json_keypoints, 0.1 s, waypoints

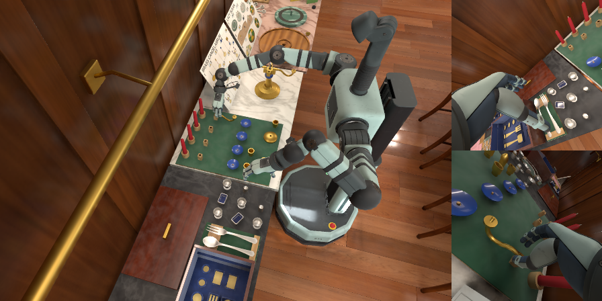R 636 -154 73, 0 0 -100, 17 98 0, 28, tips 13 19 105, 20 59 105, 5 60 105, -9 34 56. L 424 369 354, 0 0 -100, -100 -1 0, 81, tips 13 10 103, 18 -89 104, 3 -89 105, -11 -90 102. Base. Camera 469 937 1344, 7 -55 -83, -99 -10 -2
{"right": {"points": [636.2, -154.1, 192.7, 631.6, -177.9, 72.7, 640.1, -130.2, 72.7], "thumb": [12.7, 18.5, 104.8], "index": [20.3, 59.1, 105.4], "middle": [5.1, 60.1, 105.4], "ring": [-8.5, 34.0, 55.7]}, "left": {"points": [424.5, 369.1, 474.2, 374.2, 369.1, 354.2, 474.8, 369.7, 354.2], "thumb": [12.6, 10.3, 103.3], "index": [17.7, -89.0, 104.3], "middle": [3.4, -89.5, 105.3], "ring": [-10.5, -90.1, 102.1]}, "base": [0.0, 0.0, 0.000]}

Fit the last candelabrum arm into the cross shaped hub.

{"right": {"points": [636.2, -153.6, 182.7, 631.7, -177.9, 62.8, 640.0, -130.2, 62.6], "thumb": [12.6, 17.6, 103.8], "index": [20.3, 59.2, 105.4], "middle": [5.1, 59.7, 106.1], "ring": [-8.5, 34.3, 55.8]}, "left": {"points": [424.5, 369.1, 474.3, 374.0, 369.2, 354.4, 474.6, 369.1, 354.2]}, "base": [-0.1, -0.3, 0.000]}
